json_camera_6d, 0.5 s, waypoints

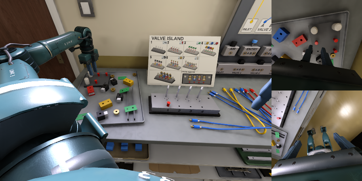R 264 49 173, 0 77 64, 70 46 -55, 110. L -253 -112 684, 0 77 64, 30 -61 73, 30. Base. Head 46 40. Camera 1355, 0 -77 -64
{"right": {"position": [0.264, 0.049, 0.173], "rotation": [0.717, -0.448, 0.534, 0.697, 0.462, -0.548], "gripper": 0.110}, "left": {"position": [-0.253, -0.112, 0.684], "rotation": [-0.953, -0.198, 0.231, 0.304, -0.609, 0.732], "gripper": 0.030}, "base": [0.000, 0.000, 0.000], "head": [0.799, 0.696]}

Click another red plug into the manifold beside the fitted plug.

{"right": {"position": [0.265, 0.049, 0.173], "rotation": [0.717, -0.447, 0.535, 0.697, 0.462, -0.548], "gripper": 0.110}, "left": {"position": [-0.252, -0.063, 0.723], "rotation": [-0.953, -0.194, 0.231, 0.302, -0.616, 0.728], "gripper": 0.030}, "base": [0.000, 0.000, 0.000], "head": [0.797, 0.696]}
